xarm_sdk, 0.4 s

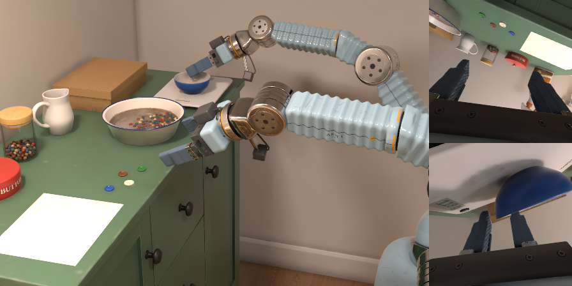R 768 -335 61, 84 20 -50, -11 97 20, 32. L 580 263 145, 85 -21 -48, 9 96 -26, 94. Camera 136 1382 717, 29 -85 -43, -95 -31 -1
right.set_servo_cartesian([767.9, -335.1, 61.5, 158.4, 57.5, 168.1])
right.set_gripper_position(292)
left.set_servo_cartesian([579.6, 262.7, 144.6, -151.7, 56.6, -161.0])
left.set_gripper_position(850)

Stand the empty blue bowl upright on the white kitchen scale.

right.set_servo_cartesian([747.9, -339.8, 73.0, 158.3, 57.4, 168.1])
left.set_servo_cartesian([579.7, 262.6, 144.5, -151.6, 56.5, -160.9])
